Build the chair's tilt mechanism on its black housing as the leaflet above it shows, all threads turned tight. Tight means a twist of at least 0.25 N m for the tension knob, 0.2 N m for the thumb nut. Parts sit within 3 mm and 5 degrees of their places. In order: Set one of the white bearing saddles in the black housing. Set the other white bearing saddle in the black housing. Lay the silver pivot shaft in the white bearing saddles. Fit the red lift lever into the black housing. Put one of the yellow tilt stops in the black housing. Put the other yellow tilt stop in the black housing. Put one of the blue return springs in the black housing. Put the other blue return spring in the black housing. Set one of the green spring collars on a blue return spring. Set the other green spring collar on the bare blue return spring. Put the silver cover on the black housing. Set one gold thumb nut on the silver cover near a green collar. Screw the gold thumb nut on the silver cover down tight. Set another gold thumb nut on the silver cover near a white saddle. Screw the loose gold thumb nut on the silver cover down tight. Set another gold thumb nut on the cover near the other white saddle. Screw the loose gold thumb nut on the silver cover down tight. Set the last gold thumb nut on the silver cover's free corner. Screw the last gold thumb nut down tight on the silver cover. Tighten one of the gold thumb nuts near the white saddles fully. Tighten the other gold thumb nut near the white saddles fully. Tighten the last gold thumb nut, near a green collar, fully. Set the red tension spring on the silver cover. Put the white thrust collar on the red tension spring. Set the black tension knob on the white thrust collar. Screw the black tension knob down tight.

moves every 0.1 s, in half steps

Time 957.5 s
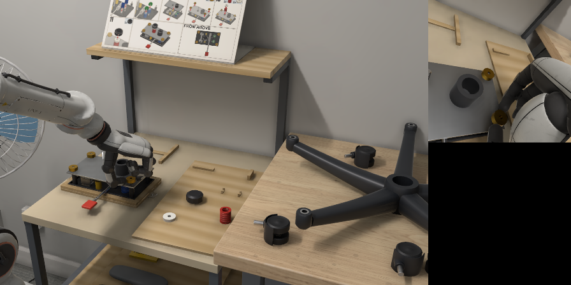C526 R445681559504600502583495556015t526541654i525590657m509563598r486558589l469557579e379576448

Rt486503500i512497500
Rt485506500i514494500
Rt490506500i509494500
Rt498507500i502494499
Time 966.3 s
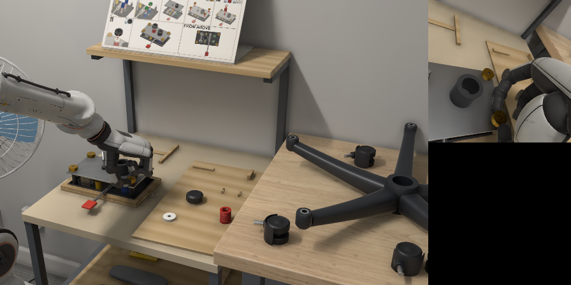C526 R445681559504600502583495556002t513549655i536583657m509563598r486558589l469557579e379576448

Rt509502498i494497498
Rt509503497i493496497
Rt509504497i494496497
Rt507505498
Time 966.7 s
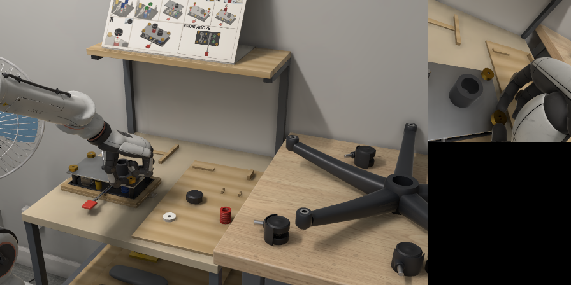C526 R445681559504600502583496556007t522546654i527586657m509563598r486558589l469557579e379576448

Rt504500500i498500500
Rt502497500i499503500
Rt502495500i499505500
Rt499496500i501504500
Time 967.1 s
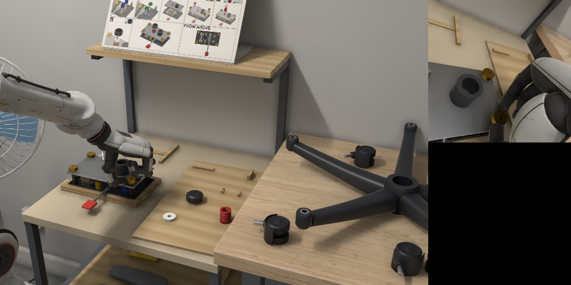C526 R445681559504600502583495556012t526542654i525589657m509563598r486558589l469557579e379576448

Rt493499500i507501500
Rt486503500i512497500
Rt485506500i514494500
Rt490506499i509494499
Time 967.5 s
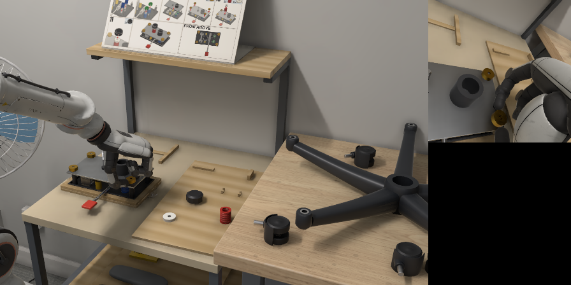C526 R445681559504600502583495556010t512544654i537588657m509563598r486558589l469557579e379576448

Rt498507499i502494499
Rt504508499i497493498
Rt505508499i495492498
Rt505504500i496495499
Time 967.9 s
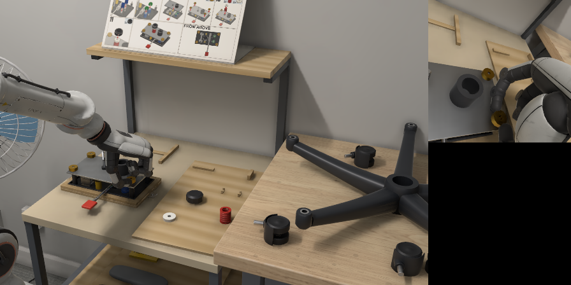C526 R445681559504600502583495556000t511551654i539581656m509563598r486558589l469557579e379576448

Rt505503499i496496498
Rt506502499i495497498
Rt508502498i495497497
Rt509502498i494497497
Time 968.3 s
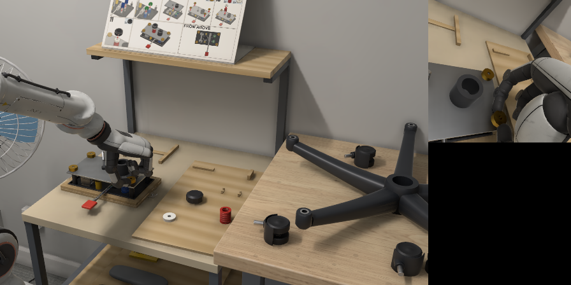C526 R445681559504600502583495556003t514549655i535583657m509563598r486558589l469557579e379576448

Rt510503498i494497497
Rt510503498i494496498
Rt508504498i495495498
Rt507505498
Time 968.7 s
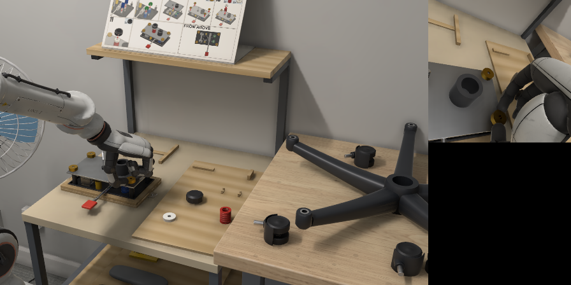C526 R445681559504600502583496556008t523545654i526586657m509563598r486558589l469557579e379576448

Rt503499500i498501500
Rt502496500i499504500
Ri500505500
Rt495497500i504503500
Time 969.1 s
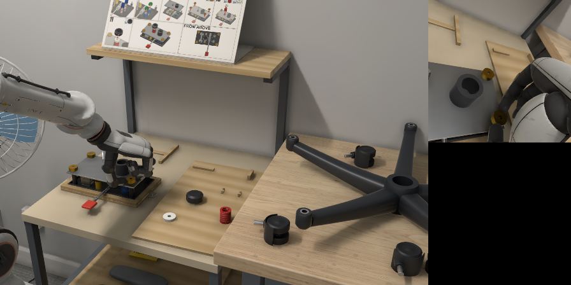C526 R445681559504600502583495556013t526542654i525590657m509563598r486558589l469557579e379576448

Rt488501500i510499500
Rt485504500i514495500
Rt488506500i512494499
Rt495506500i505494499
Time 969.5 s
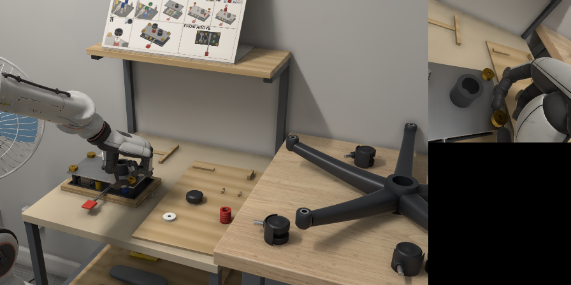C526 R445681559504600502583495556008t510545654i540586657m509563598r486558589l469557579e379576448

Rt501507499i498493498
Rt505508498i495492498
Rt506506499
Rt505504499i497496498
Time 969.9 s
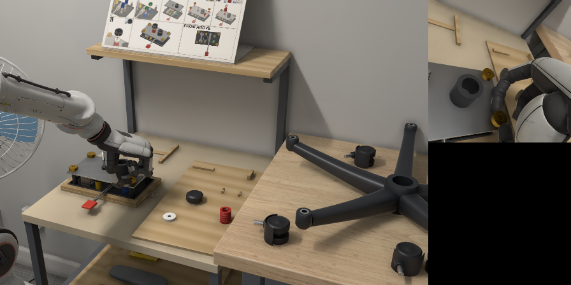C526 R445681559504600502583495556000t511551654i538581657m509563598r486558589l469557579e379576449

Rt506503499i496497498
Rt507502498i495497498
Rt508502498i493498498
Rt509502498i493497498
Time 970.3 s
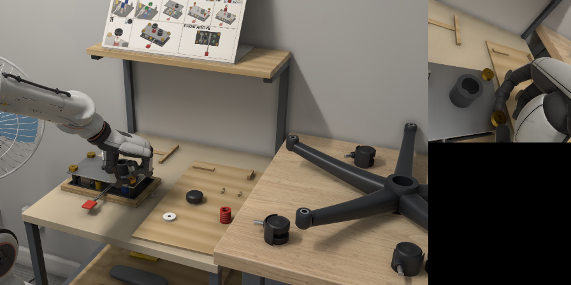C526 R445681559504600502583495556005t516547655i532584657m509563598r486558589l469557579e379576448

Rt510503498i494496497
Rt509505498i495496498
Rt508506498
Rt505500500i498500500
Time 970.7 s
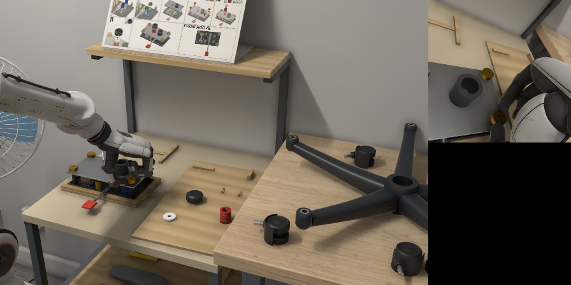C526 R446681558504600502583495556009t524545655i525586657m509563598r486558589l469557579e379576448

Rt503497500i499503500
Rt502496499i499504499
Rt498497499i502503499
Rt491499500i508501500
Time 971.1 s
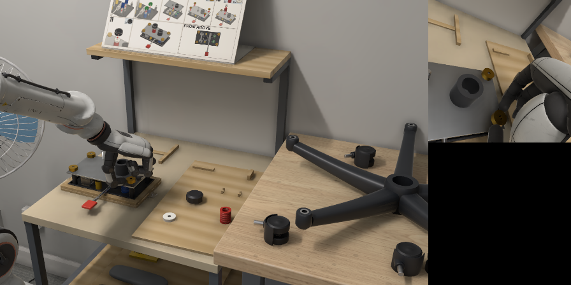C526 R445681559504600502583495556015t524541654i526590657m509563598r486558589l469557579e379576448

Rt486503500i513497500
Rt485506500i513494500
Rt491507500i507494500
Rt499507499i501494499
